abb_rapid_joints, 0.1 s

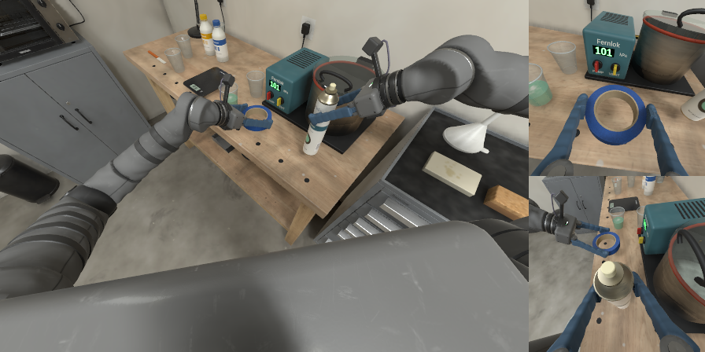R joints -40 99 43 136 -106 49 1, 469 -235 198, 54 49 -69, 68 -73 1, 49. L joints 51 26 -57 107 -151 64 -4, 603 -64 100, 51 -67 -54, -80 -60 0, 111. Camera 87 -11 531, 51 -8 -85, -16 -99 0
T_ROB_R: MoveAbsJ [-39.6,98.6,43.3,136.4,-105.9,48.6,0.7], vmax, fine, tool0;
T_ROB_R: g_MoveTo 49.2;
T_ROB_L: MoveAbsJ [50.8,25.7,-56.5,106.5,-150.9,64.2,-4.2], vmax, fine, tool0;
T_ROB_L: g_MoveTo 110.8;

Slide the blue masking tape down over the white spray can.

T_ROB_R: MoveAbsJ [-35.7,85.3,43.2,139.0,-99.3,59.3,-20.7], vmax, fine, tool0;
T_ROB_R: g_MoveTo 39.5;
T_ROB_L: MoveAbsJ [57.1,24.6,-56.2,109.6,-148.9,70.7,-3.4], vmax, fine, tool0;
T_ROB_L: g_MoveTo 101.0;
